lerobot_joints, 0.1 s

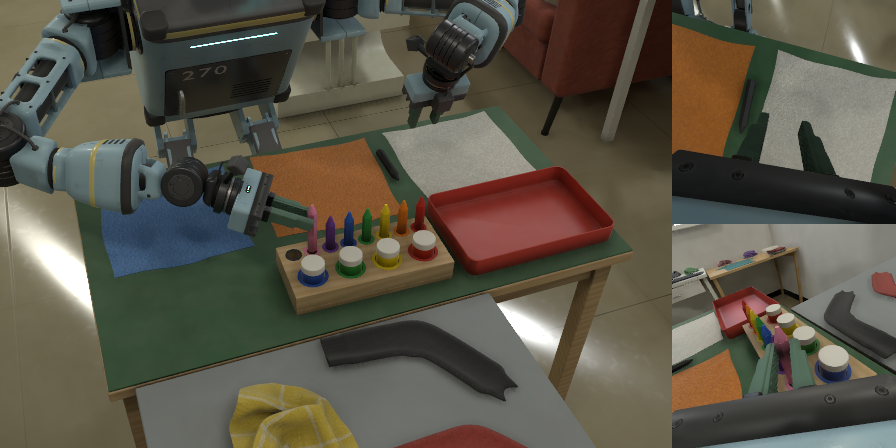R joints 114 40 -90 107 -123 12 23, 594 5 874, 45 85 -27, 89 -46 1, 15. L joints 126 65 -82 118 112 -109 -123, 387 316 870, -34 0 -94, 0 100 -1, 37. Torso joints 278. Base. Camera 1518 -304 1731, -70 27 -67, 35 94 1
{"right_j1.pos": 114.2, "right_j2.pos": 39.9, "right_j3.pos": -90.5, "right_j4.pos": 106.6, "right_j5.pos": -122.8, "right_j6.pos": 12.1, "right_j7.pos": 23.0, "right_grip.pos": 14, "left_j1.pos": 126.3, "left_j2.pos": 65.2, "left_j3.pos": -82.0, "left_j4.pos": 117.8, "left_j5.pos": 111.9, "left_j6.pos": -109.3, "left_j7.pos": -123.4, "left_grip.pos": 33, "t1.pos": 277.6, "forward.pos": 0.0, "left.pos": 0.0, "turn_left.pos": 0.0}

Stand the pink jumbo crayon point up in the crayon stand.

{"right_j1.pos": 113.7, "right_j2.pos": 39.9, "right_j3.pos": -90.3, "right_j4.pos": 106.5, "right_j5.pos": -123.1, "right_j6.pos": 12.1, "right_j7.pos": 22.9, "right_grip.pos": 9, "left_j1.pos": 126.3, "left_j2.pos": 65.3, "left_j3.pos": -82.0, "left_j4.pos": 117.8, "left_j5.pos": 111.9, "left_j6.pos": -109.3, "left_j7.pos": -123.4, "left_grip.pos": 33, "t1.pos": 277.6, "forward.pos": -0.1, "left.pos": -0.1, "turn_left.pos": 0.0}
